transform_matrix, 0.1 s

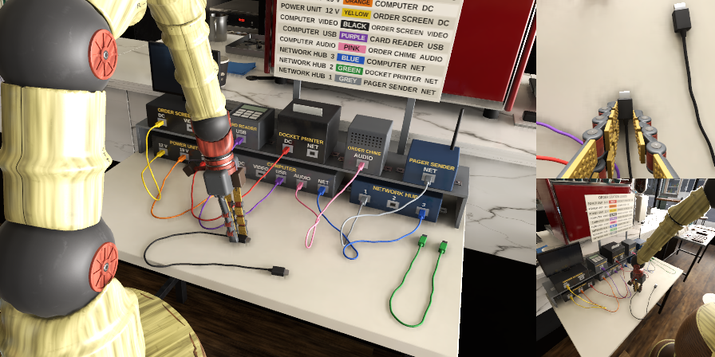R 490 223 24, 9 -17 -98, -88 -47 0, 19. Base. Camera -83 -434 682, 62 60 -51, 71 -70 3
matrix: 0.463 -0.882 0.089 0.490 -0.865 -0.472 -0.171 0.223 0.193 0.002 -0.981 0.024; gripper: 0.019
base: 0.000 0.000 0.000

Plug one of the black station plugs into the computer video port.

matrix: 0.471 -0.878 0.090 0.495 -0.861 -0.479 -0.171 0.225 0.193 0.003 -0.981 0.043; gripper: 0.000
